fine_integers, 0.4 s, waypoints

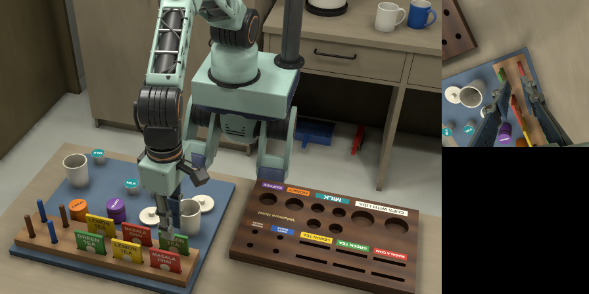R 642 44 156, -1 1 -100, 99 -10 -1, 23. Base. Camera 1372 365 965, -76 -23 -61, -29 96 0
64224,4404,15641,-23253,-20951,-55,2341,0,0,0

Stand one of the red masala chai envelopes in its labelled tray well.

66096,2993,12481,-22284,-22091,-129,2341,1,0,0
